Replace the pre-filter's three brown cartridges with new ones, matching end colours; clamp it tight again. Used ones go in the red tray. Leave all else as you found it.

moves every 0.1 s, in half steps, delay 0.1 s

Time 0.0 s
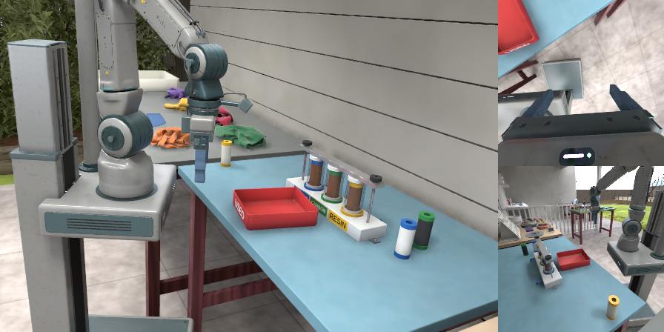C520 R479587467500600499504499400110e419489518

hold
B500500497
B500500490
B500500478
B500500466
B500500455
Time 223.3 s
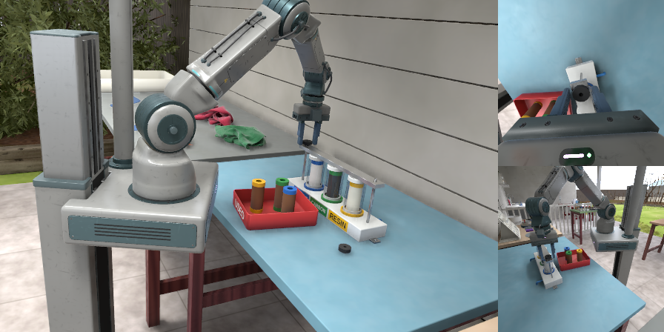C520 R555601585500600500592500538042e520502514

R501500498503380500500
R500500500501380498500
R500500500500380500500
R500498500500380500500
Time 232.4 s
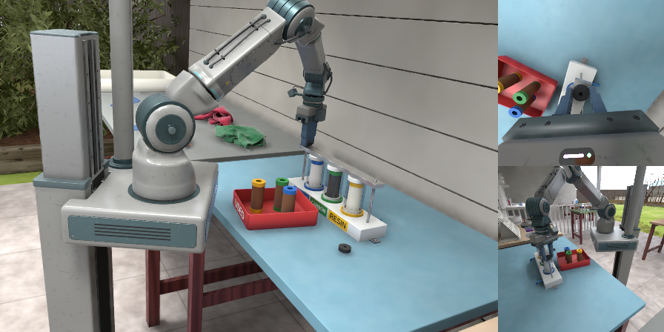C520 R555601584500600501572500570031e522503513

R500500500497614500500
R500500500497614500500
R500500500500614500500
R500500500500612500500
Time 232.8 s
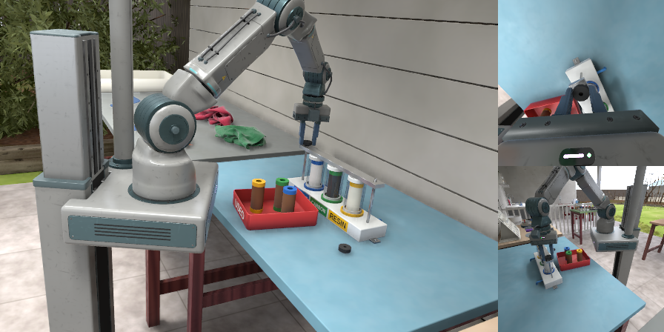C520 R555601584500600500600500498031e517501517

R500500500498612499500
R500500500498612499500
R500500500498614499500
R500500500498614499500e481496518
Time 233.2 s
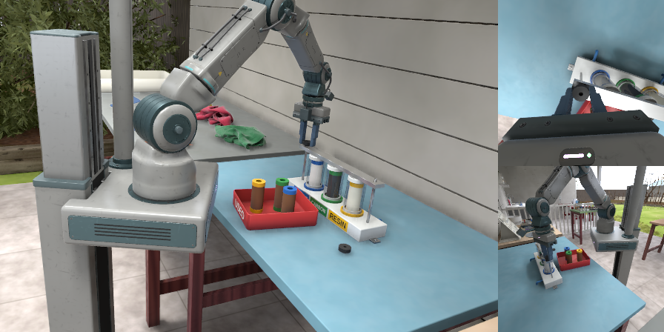C520 R555601584500600500569500428031e511499522

R500500500498614499500
R500500500499612502500
R500500500499612502500
R500500500497612500500
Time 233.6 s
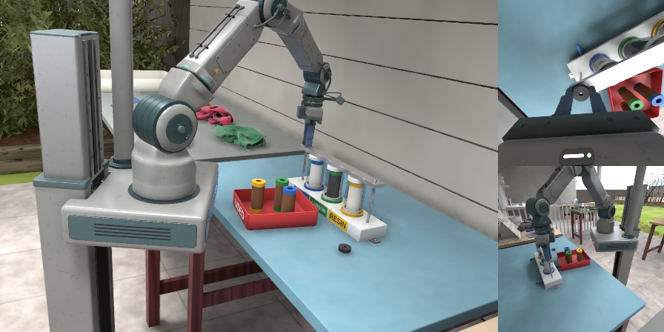C520 R555601585500600501498501400031e507498526

R500500500498606499500
R500500500498570499500
hold
R500500500500506500500
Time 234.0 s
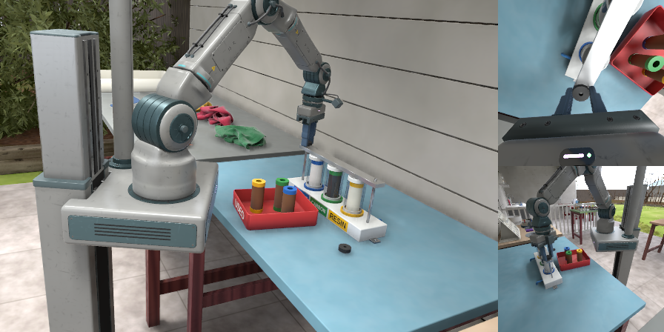C520 R555601585500600500442500419031e503498530

hold
hold
R500500500500500500514
hold
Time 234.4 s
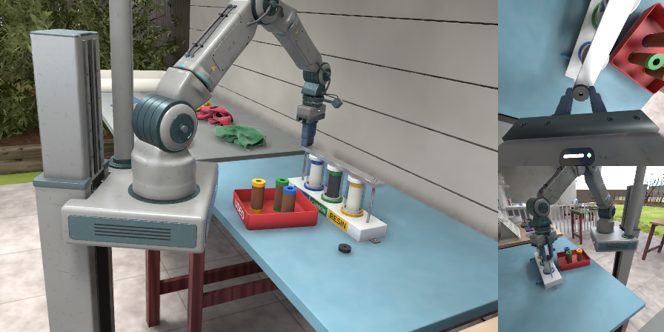C520 R555601585500600500441500419034e502498530

hold
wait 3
R501488498
R500472497500496500500
R502450488500484500500
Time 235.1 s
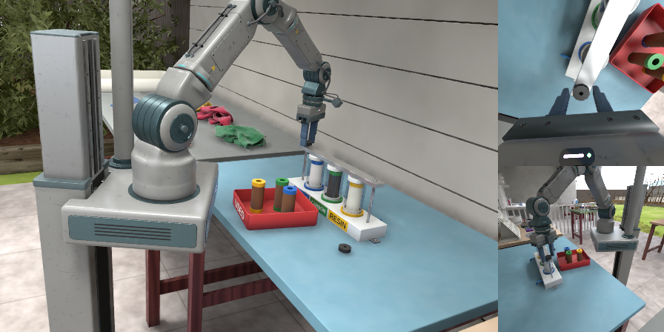C520 R555600585500600500441500419045e502497530

R504438475500470500500
R508444455500462500500
R511458437500460500500
R513474426500460500500
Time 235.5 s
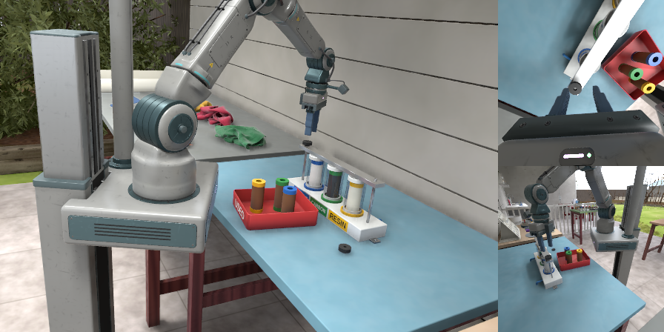C520 R556589578500600500459500409045e501492523

R514482422500460500500
R512492420500460500500
R512496420500460500500
R514500419499460502500
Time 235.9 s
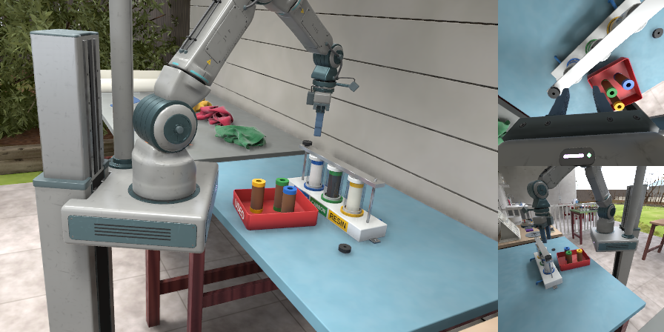C520 R559586563500600501486501401045e500486513

R514500419499460502500
R514502419500460500500
R512504420500460500500
R512506420500460500500
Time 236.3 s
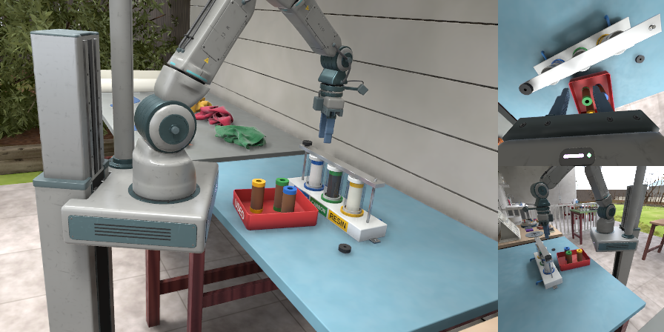C520 R561586546500600500514500401045e500482504

R514508422500460500500
R515510420500460500500
R512512420500460500500
R512514420500460500500
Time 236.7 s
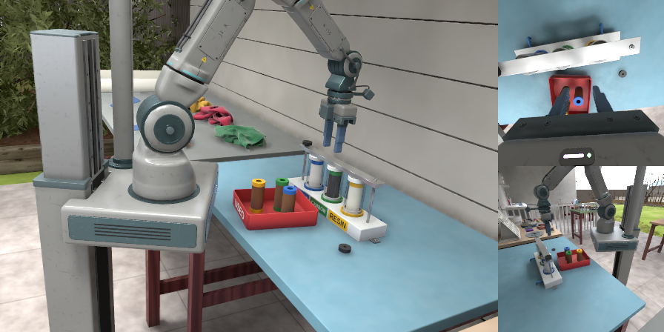C520 R564589528500600500544500410045e500480494

R514516422500460500500
R513520423500460500500
R514526424500460500500
R513530426500460500500
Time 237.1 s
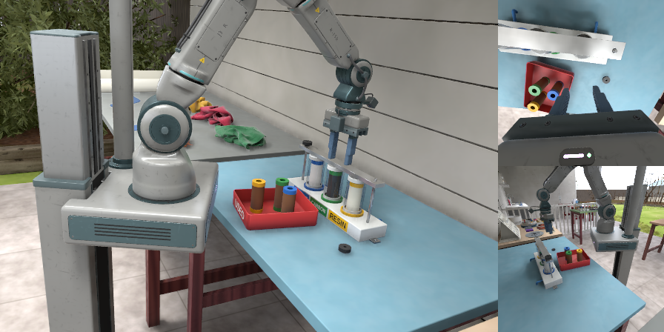C520 R567593512500600500567500426045e502480487

R512534428500460500500
R512540430500460500500
R509546433500460500500
R510552442500460500500
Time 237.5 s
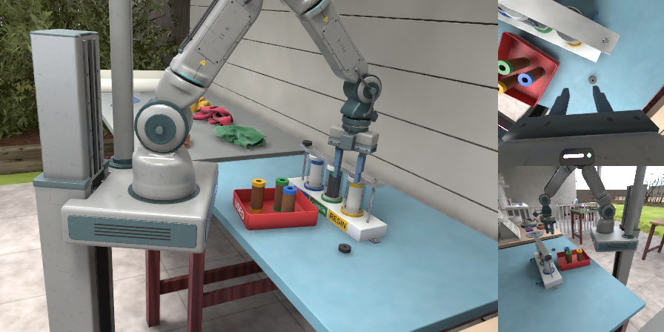C520 R569599500500600500583500445045e506482481

R508558448500460500500
R508566455500462500500
R506572464500462500500
R504574475500460500500
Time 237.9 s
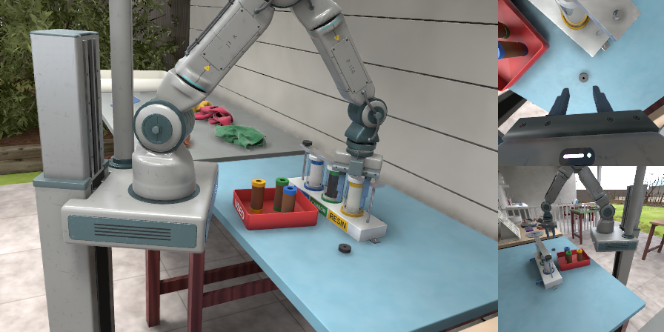C520 R571612489500600500595500470045e513487475

R501572486501462498500
R501560493501472498500
R500542497500484500500
R501520498
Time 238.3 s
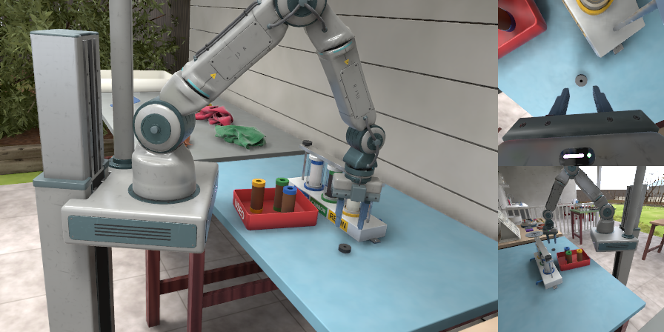C520 R571625487500600501600500493045e522494471

hold
hold
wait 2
R499508502500502500500
R499520502500508500500
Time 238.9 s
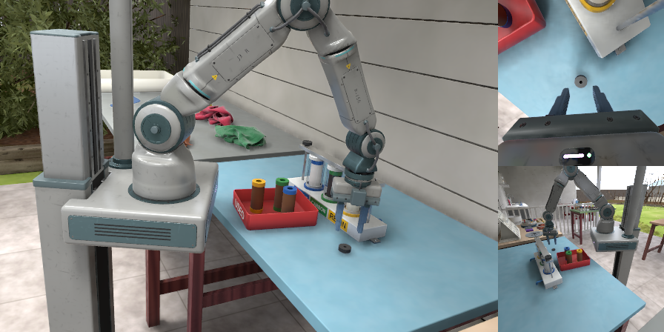C520 R571627487500600500600500494045e524496471

R499538502500516500500
R499550502500520500500
R498552499500520500500
R498546499500518500500
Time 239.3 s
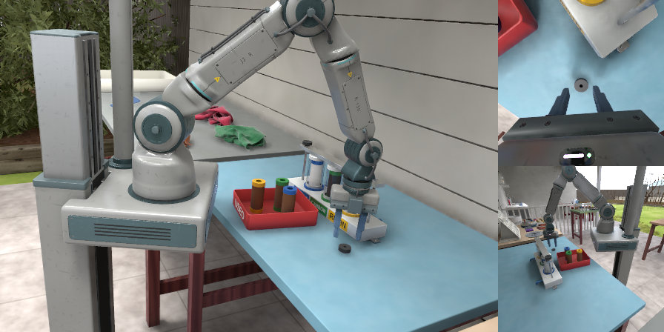C520 R571634487500600500599500485045e527500473

R498534499498516499500
R500524500498512499500
R500512500
R500506500
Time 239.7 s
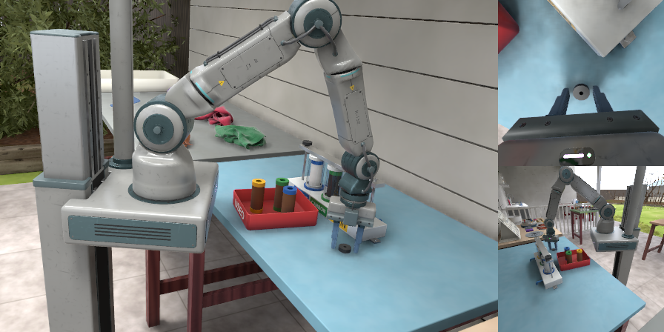C520 R571641487500600500597500474045e531504476

hold
R500500500500500500483
R500498500
hold
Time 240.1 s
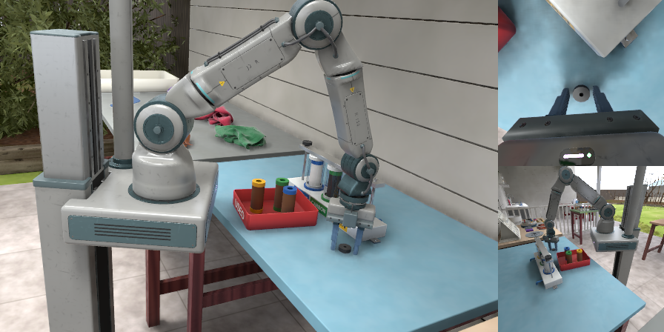C520 R571642487500600500596500473033e532505476

R500500500500500500495
R500500500
hold
hold
R500488500500496500500
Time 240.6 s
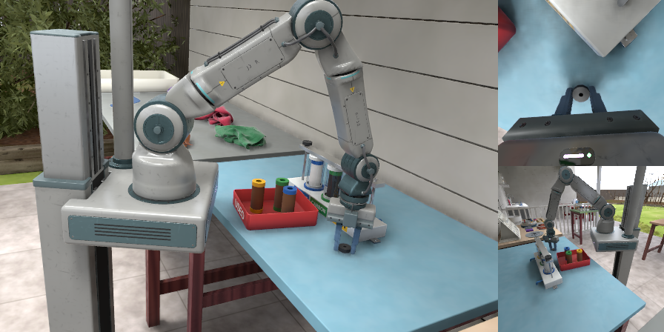C520 R571642487500600500596500473031e532505476

R500474500500490500500
R500454500500480500500
R500442500502470501500
R502434501502464501500
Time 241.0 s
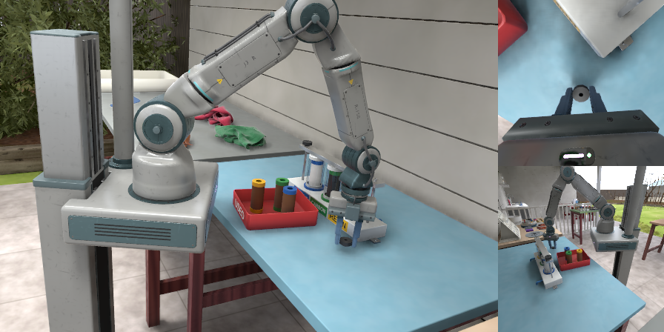C520 R571635487500600500598500482031e529502475

R502432501500462500500
R502432504500462500500
R503432505500462500500
R506434505500462500500
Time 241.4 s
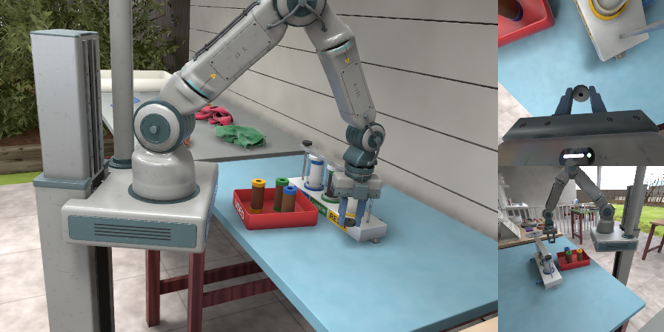C520 R572620488500600500599500512031e520493469

R506434505501462498500
R507434508502462501500
R508434509502462501500
R510434513500462500500
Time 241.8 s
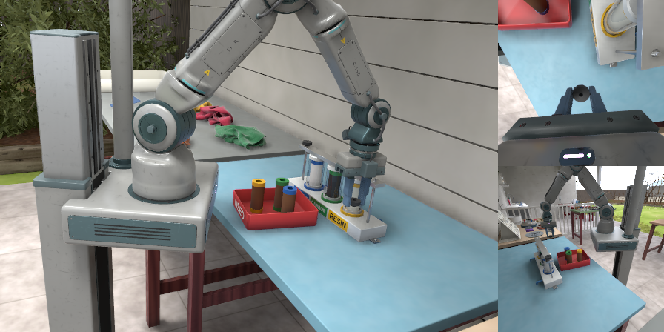C520 R573608489500600500594500535031e514489467

R513436516500462500500
R515436520500462500500
R519440521502462501500
R523442526500462500500
